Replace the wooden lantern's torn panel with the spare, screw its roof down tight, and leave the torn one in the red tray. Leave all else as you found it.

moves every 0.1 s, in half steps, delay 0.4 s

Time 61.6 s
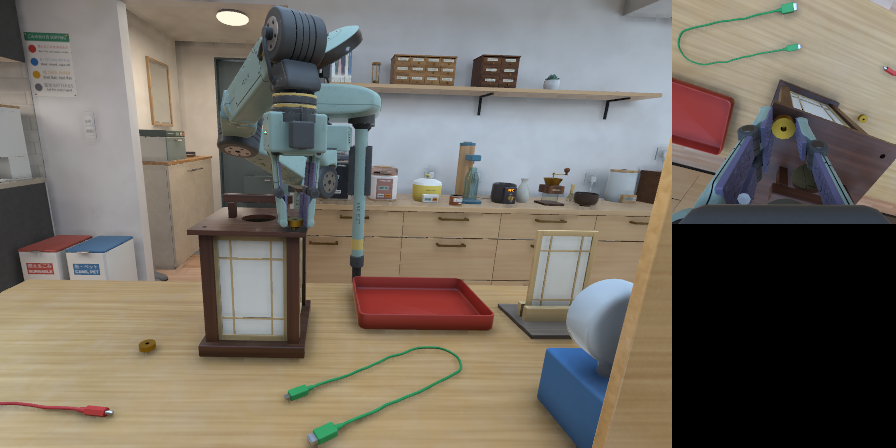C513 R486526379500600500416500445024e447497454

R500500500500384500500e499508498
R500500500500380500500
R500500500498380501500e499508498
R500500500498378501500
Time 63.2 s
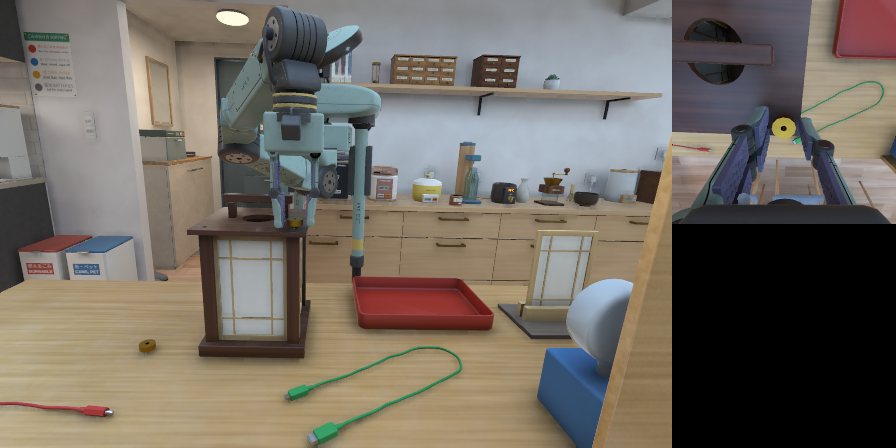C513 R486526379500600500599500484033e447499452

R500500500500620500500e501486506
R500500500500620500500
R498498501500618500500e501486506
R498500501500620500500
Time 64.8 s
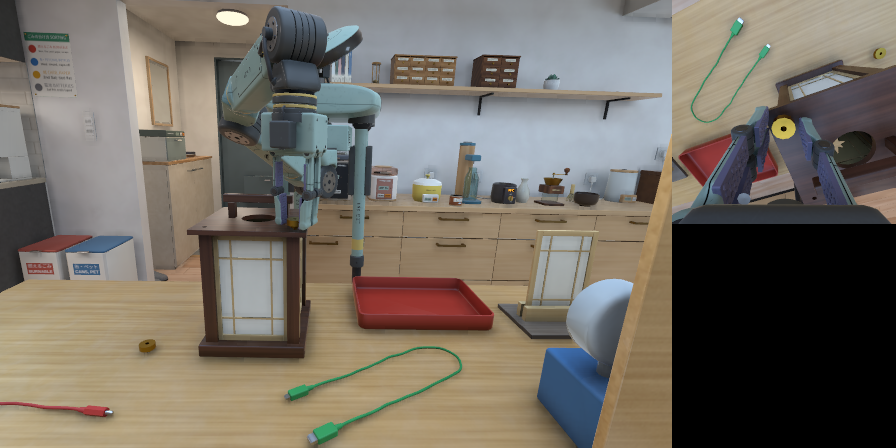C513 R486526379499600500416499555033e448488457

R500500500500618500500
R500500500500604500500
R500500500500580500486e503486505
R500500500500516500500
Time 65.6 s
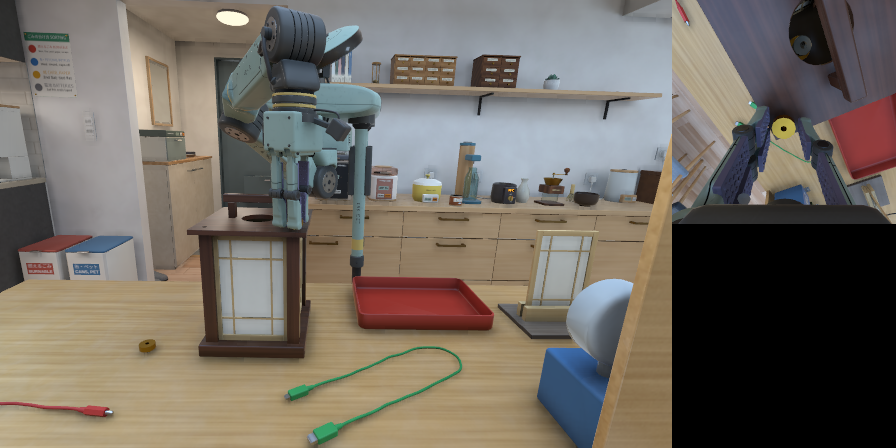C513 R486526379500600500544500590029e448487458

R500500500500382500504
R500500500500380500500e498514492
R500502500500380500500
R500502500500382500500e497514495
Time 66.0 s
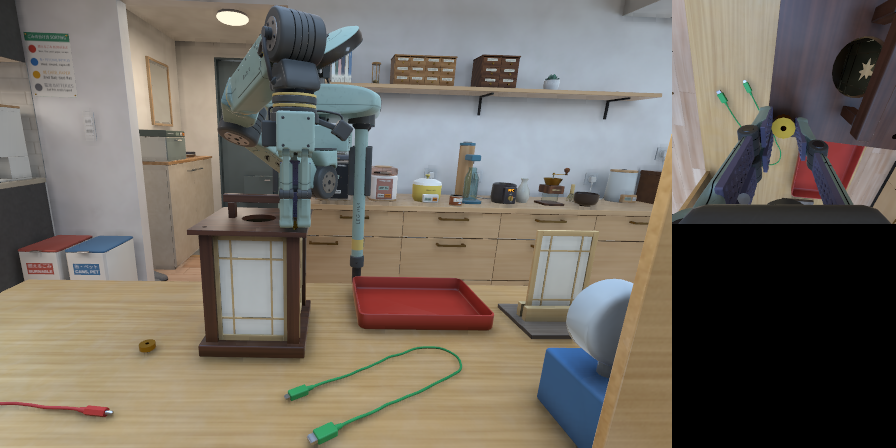C513 R486526379500600500465500594024e447490457

R500500500500380500500
R500500500500380500500e500512493
R500500500501382502500
R500500500501378502500e501510495
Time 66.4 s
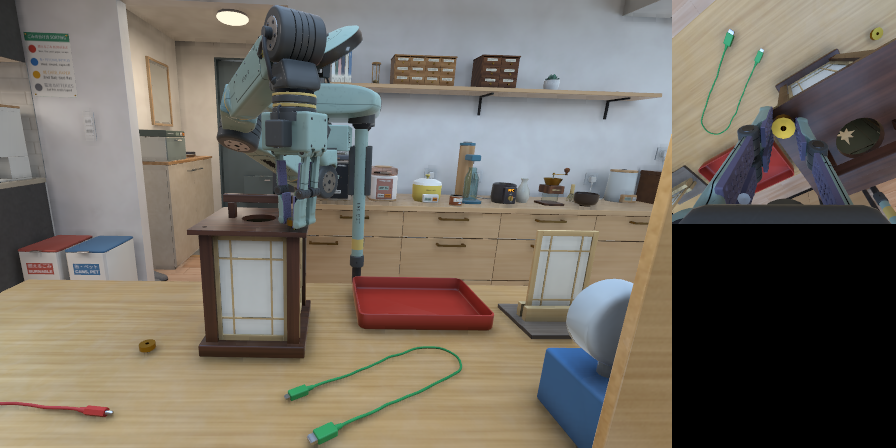C513 R486526379500600500405500532024e447494455

R500500500500382500500
R500500500500382500500e498510497
R500500500500380500500
R500500500500382500500e499508498
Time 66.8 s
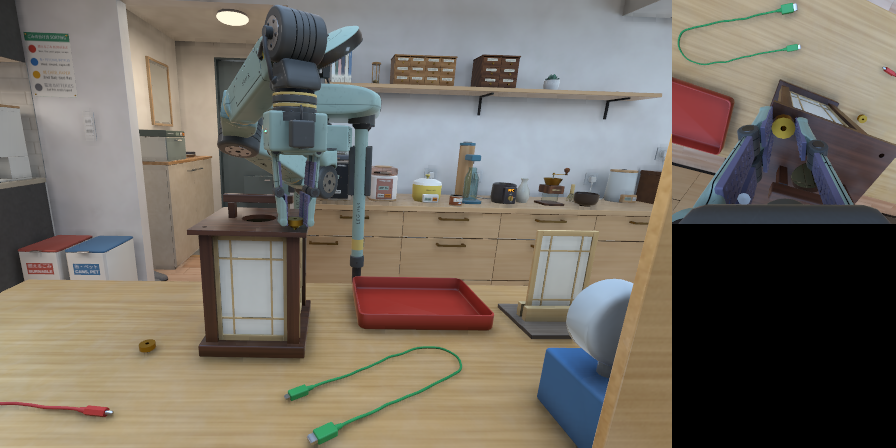C513 R486526379500600500417500445024e447496454

R500500500500382500500
R500500500500380500500e499508498
R500500500500380500500
R500500500500380500500e499508498
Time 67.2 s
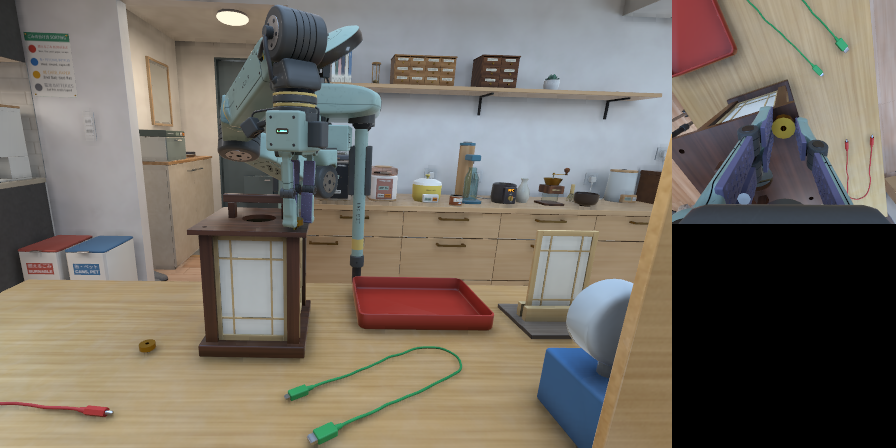C513 R486526379500600500490500400024e447499453

R500502500500380500500e499492505
R500500500498382501500e497488506
R500500500500384500500
R500500500500396500500e499506498
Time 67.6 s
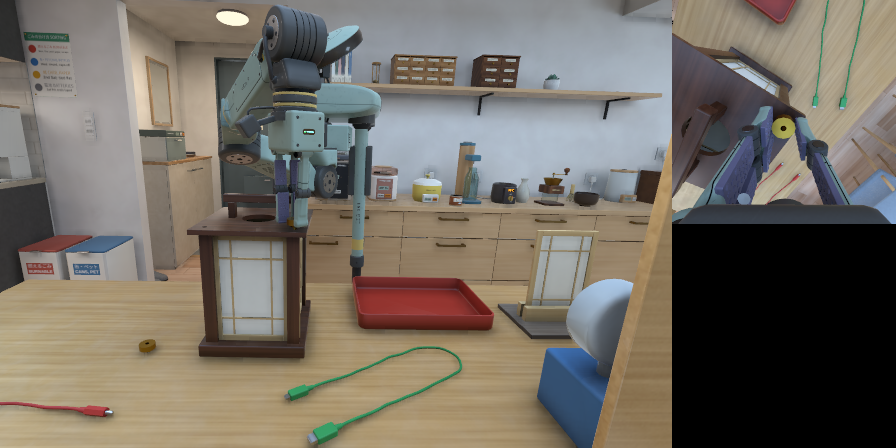C513 R486526379500600500572500430024e447501452

R500500500500416500490
R500498500500450500500
R500496500
hold
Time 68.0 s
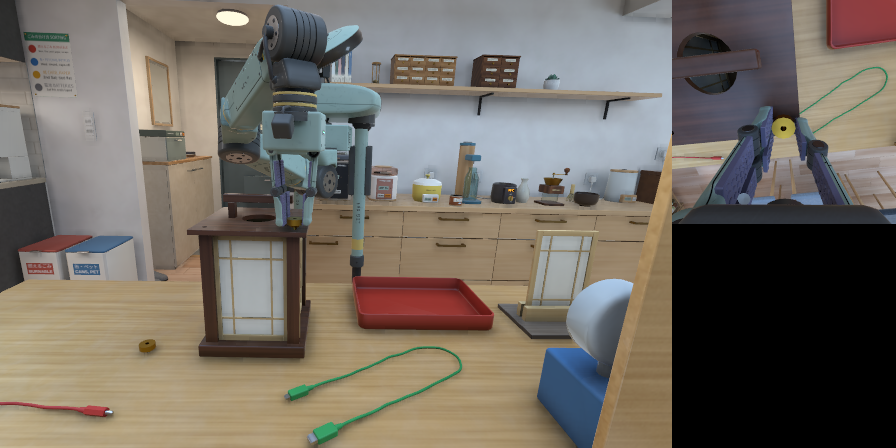C513 R486526379500600500600500507024e447500452

hold
hold
hold
hold
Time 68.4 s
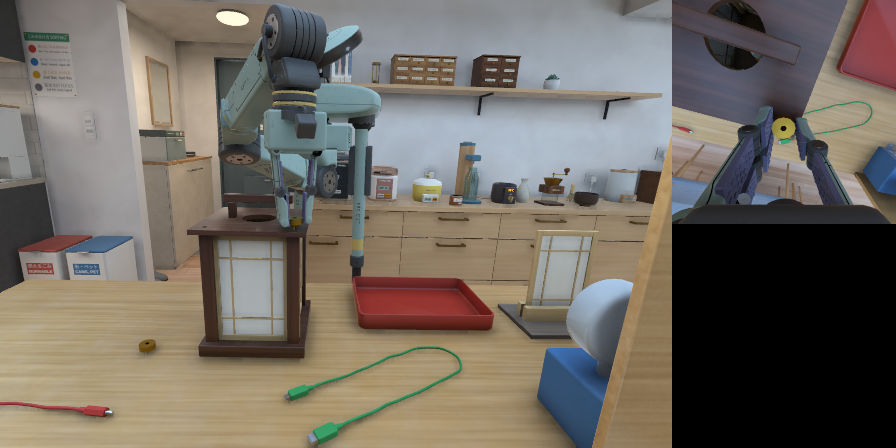C513 R486525379500600500596500529024e447500452

R500488500
R496474500500504500500
R476464502500512500500
R450460501500522500500e494476517
R416470503500534500500e477478525
R392484505500546500500e463488528
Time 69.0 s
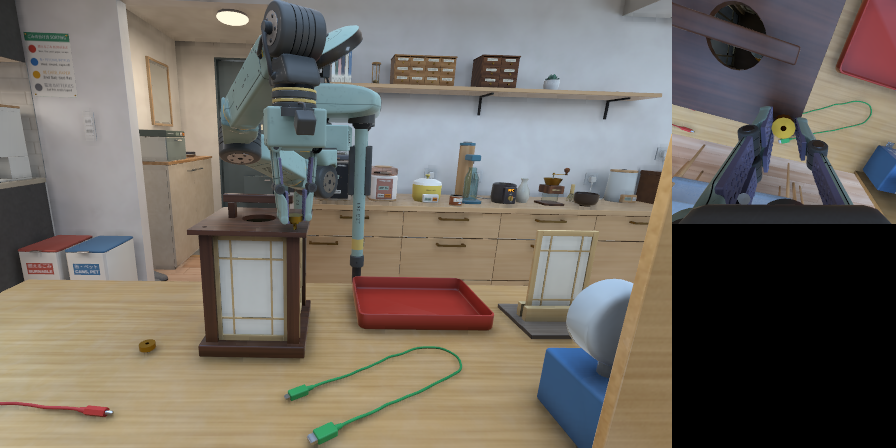C513 R486523379500600500596500528024e448499452

R378500506500556500500e455500531
R380514505500560500500e458506527
R382532504501566502500e457514530
R387546505501568502500e457520525
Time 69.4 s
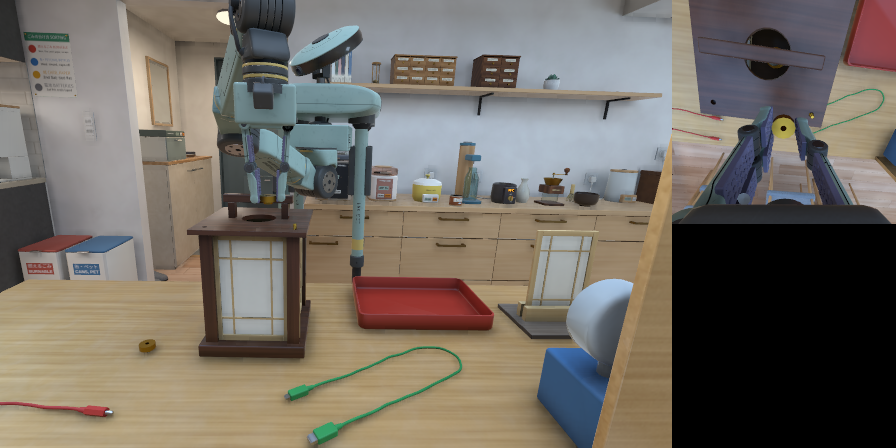C513 R473517379500600500600500508024e446495455

R394562504499570503500e454532524
R404578505498570501500e451538524
R417592504500570500500e456544523
R429598505500570500500e459548521
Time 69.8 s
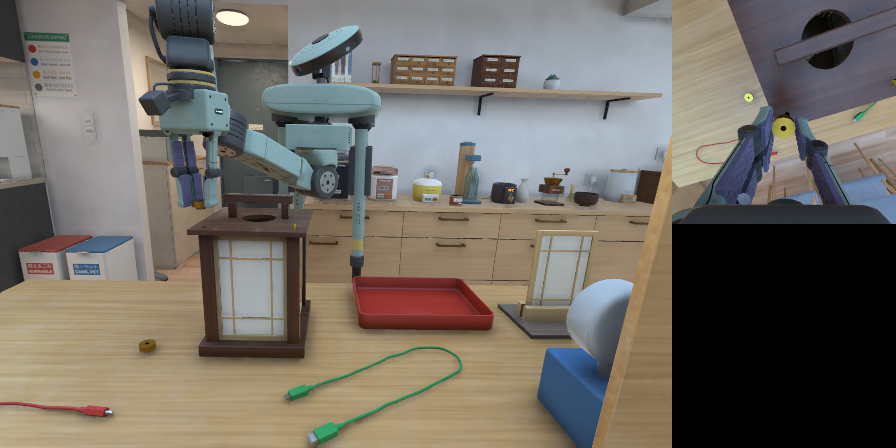C513 R444523380500600500590500456024e434498462

R435604503500568500500e464552518
R438606504500566500500e469552518
R439608503500562500500e474556515
R442606504498556501500e477552511
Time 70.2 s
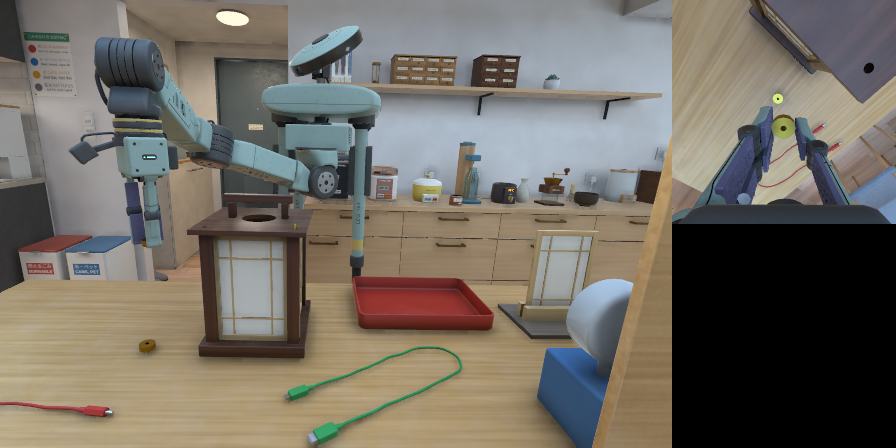C513 R425542380500600500555500417024e424507467

R449600504499548503500e483550510
R460584503498538501500e488540507
R475566501500526500500
R489542502500512500500
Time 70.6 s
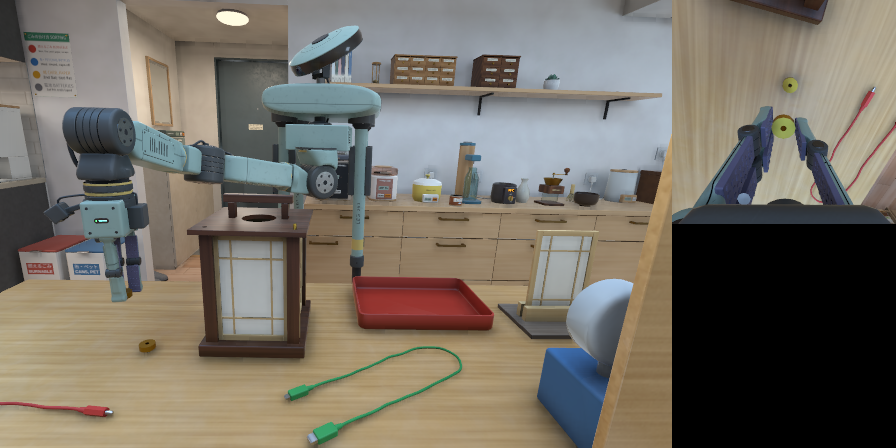C513 R412565381500600500512500401024e419519470

R498528501
R498518501500502500516
R500510500
hold
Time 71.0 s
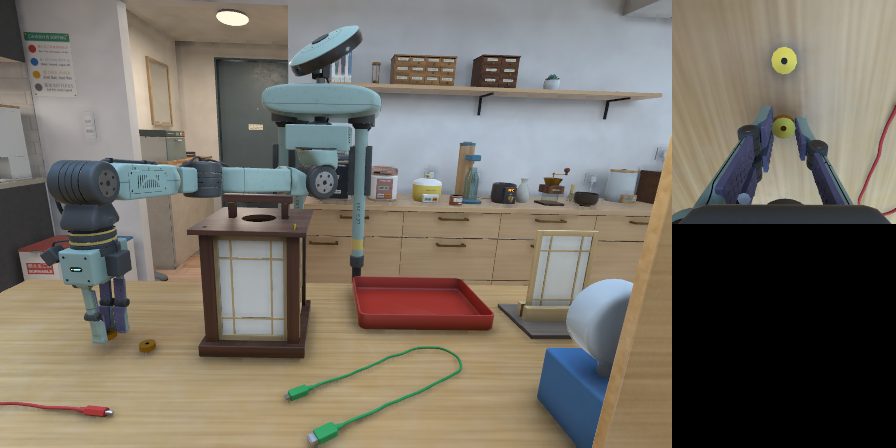C513 R406580381500600500491500400024e417526470

hold
hold
hold
hold
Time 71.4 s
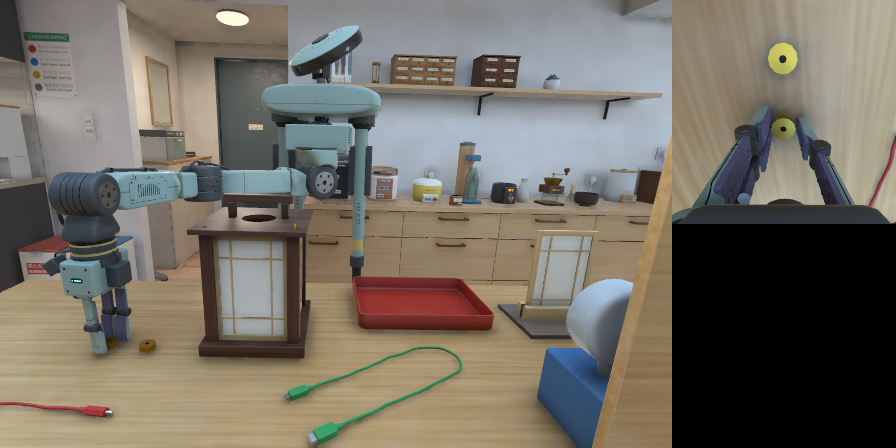C513 R406583381500600500490500400036e417528470

hold
R500486500
R503466501
R515438505
R529418511500498500500e496458514
R548400518500496500500e495444519
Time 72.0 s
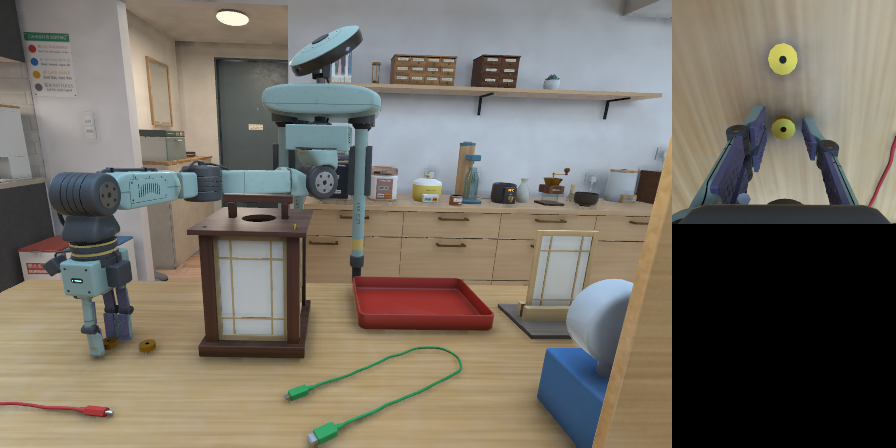C513 R406582381500600500490500400040e417527470

R562392527
R568390530500496500500
R569390531502496499500e505442516
R569392531502496499500e512426516
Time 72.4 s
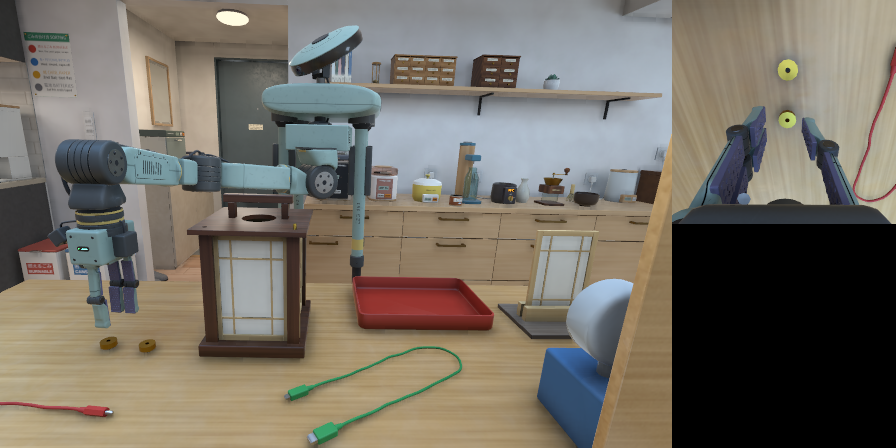C513 R412565383500600499492499400040e416519473

R574390531502496499500e519422512
R577396529502496499500e524436505
R586402524502494499500e529446495
R598418517502494499500e535456484
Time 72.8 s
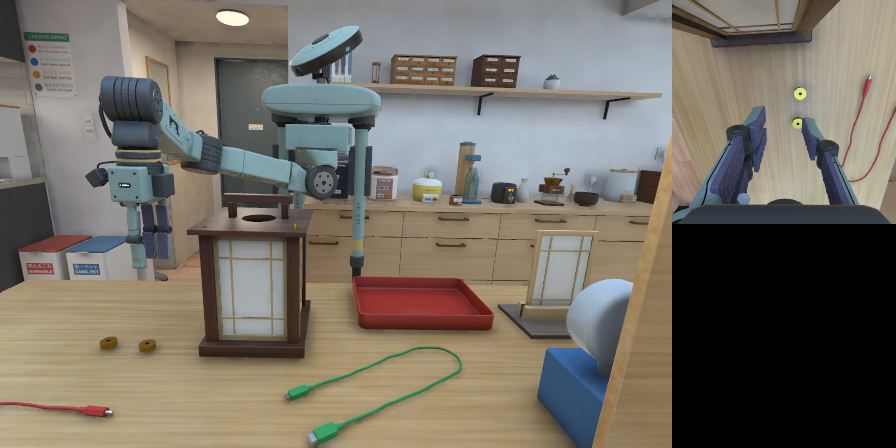C513 R427541390499600499495499400040e416505477

R612432509e540460477
R612458502502496499500e539472472
R598480498e536484470
R572494497e526492478
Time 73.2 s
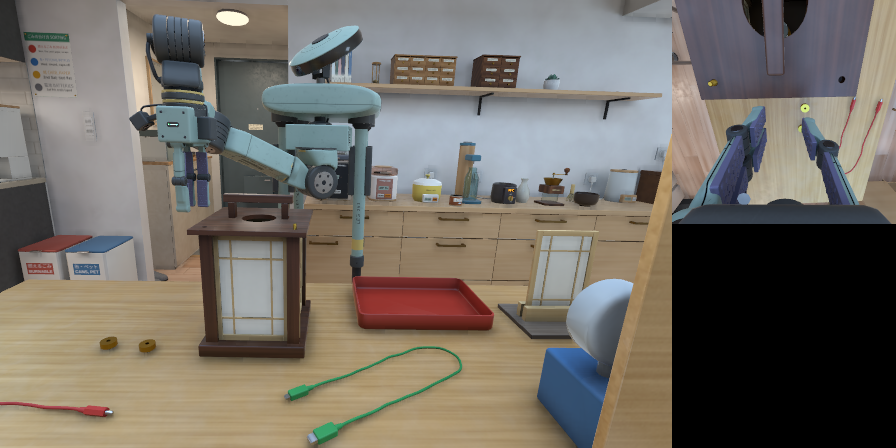C513 R445520396499600499498499400040e422493477

R545496497
R520498498
R506500499
hold
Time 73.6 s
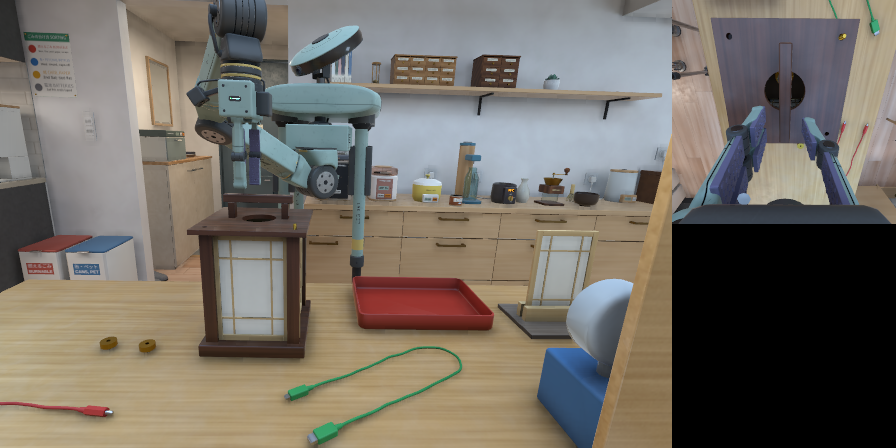C513 R466514397499600500500500400040e430488471

hold
R500508500499500498486
R500518500
R500532500
R499540498
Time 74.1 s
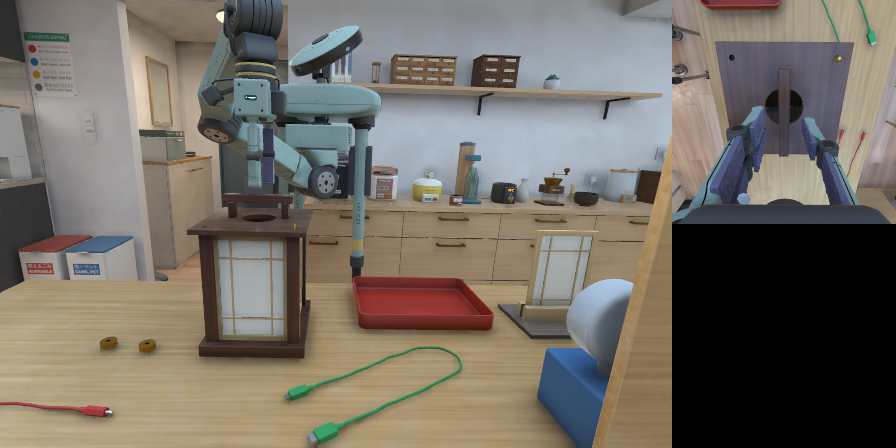C513 R469514396499600500500500400040e431488470

R499534498
R500522500
R501510502
R500504500
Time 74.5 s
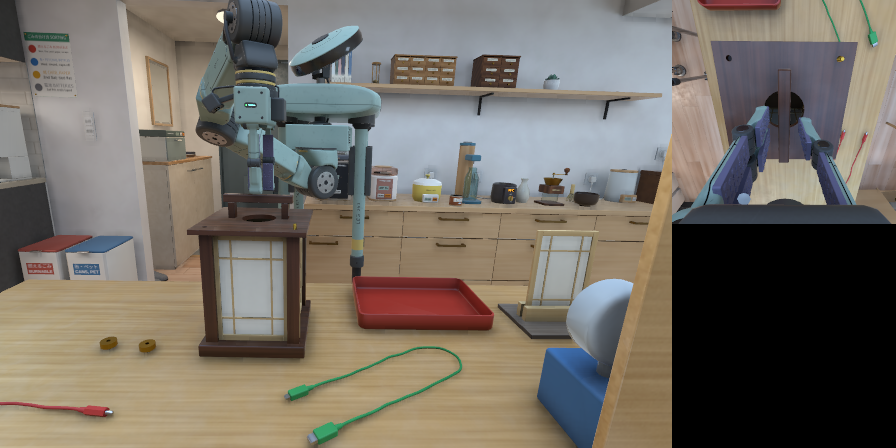C513 R469519397500600500500500400026e428492471

hold
R500500500500500500474
Re500494504
hold
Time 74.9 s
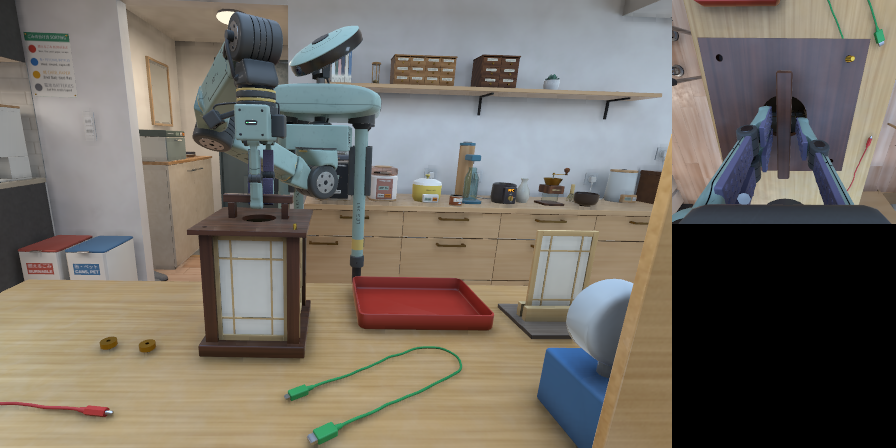C513 R469523396500600500500500400026e427493471

hold
hold
hold
hold
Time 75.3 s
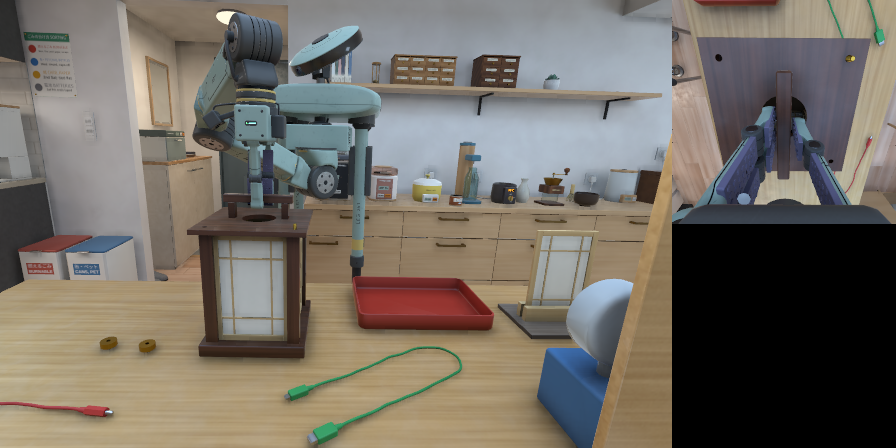C513 R469523396500600500500500400013e427493471

hold
R500486500
R498470501
R492456502
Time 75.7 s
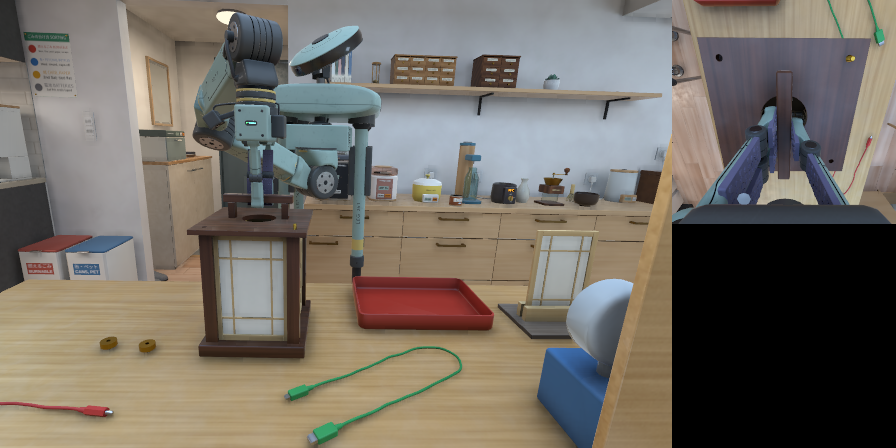C513 R469523396500600500500500400013e427493471

R481450507
R448460519e489482525
R418476529e469490546
R391488536e456502556
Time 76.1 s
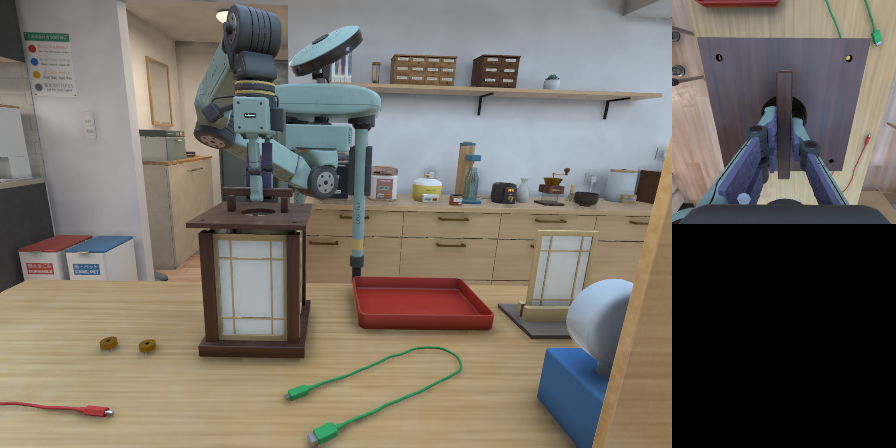C513 R468518397500600500500500400013e429491471

R380494540e454510557
R376502542e457512557
R381510542e460516555
R399528538e464524549
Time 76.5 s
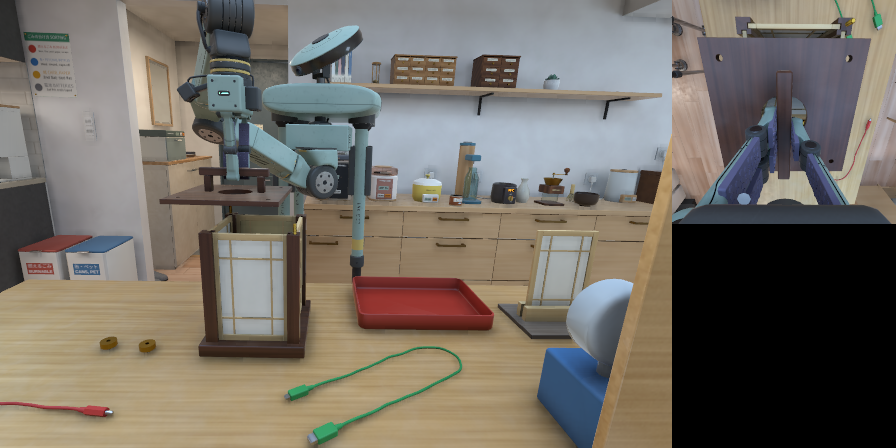C513 R451512402500600499500499400013e423489479

R418552534e463532547
R448584530e460546546
R469608527e463542552
R486622524e469536555
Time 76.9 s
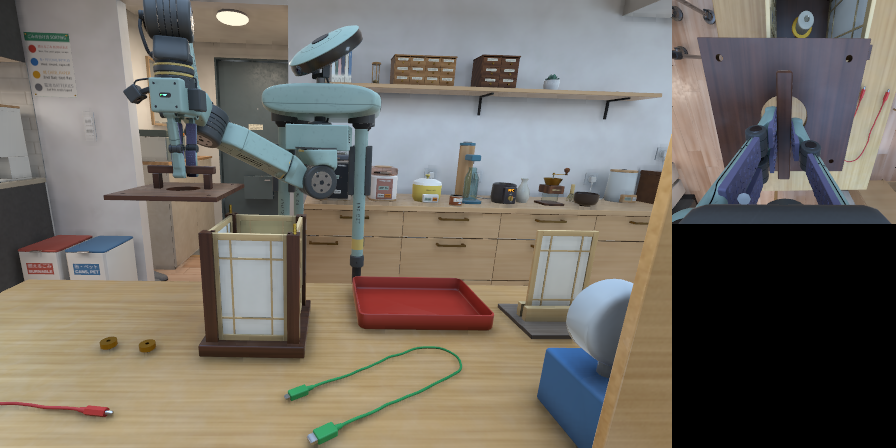C513 R426514410501600499500499400013e414493491

R493626525e472544547
R498628524e473558537
R499622519e478560529
R498612517e484554523
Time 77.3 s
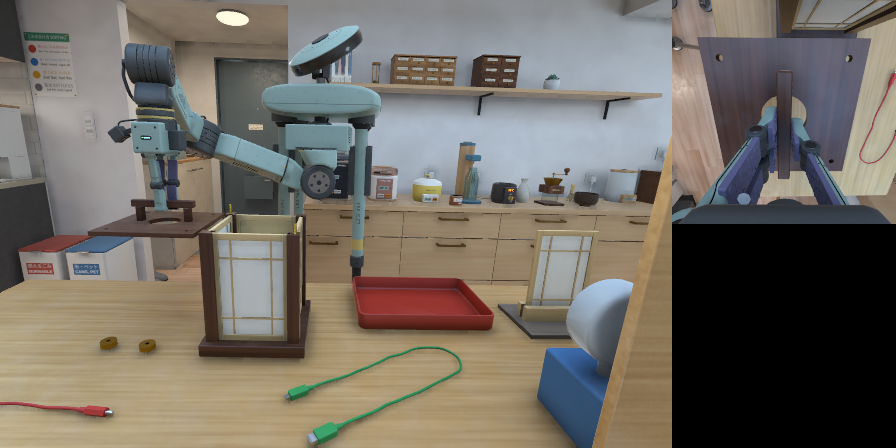C513 R418536416500600500500500400013e406501502

R499594514e488546519
R500568512e493534511
R501544506e496524505
R501526502e498514501
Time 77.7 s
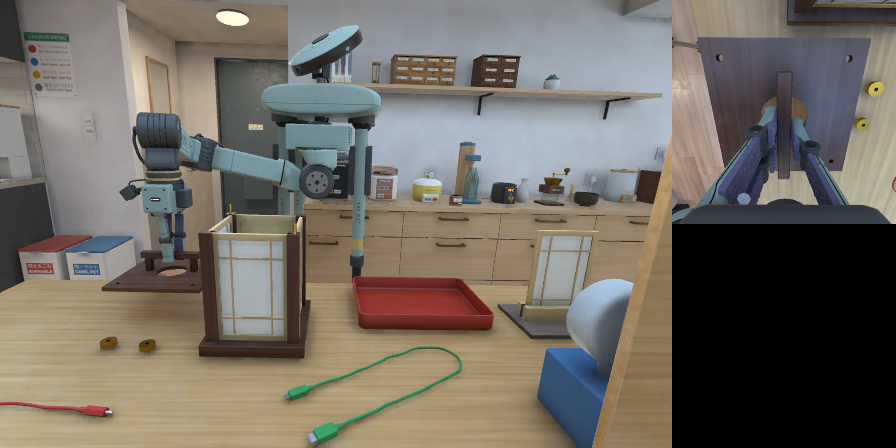C513 R417564420500600500500500400013e400514509

R500520500500500500527e498510501
Re500502500
hold
R500500500
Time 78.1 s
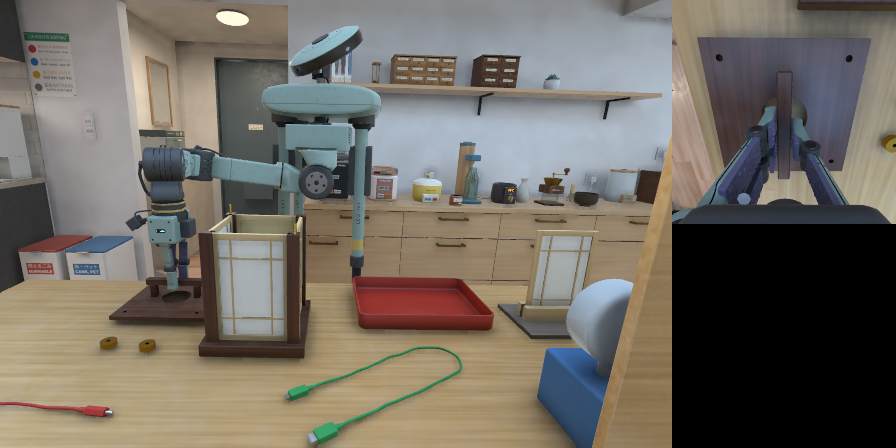C513 R417575422500600500500500400013e399520510

hold
hold
hold
hold
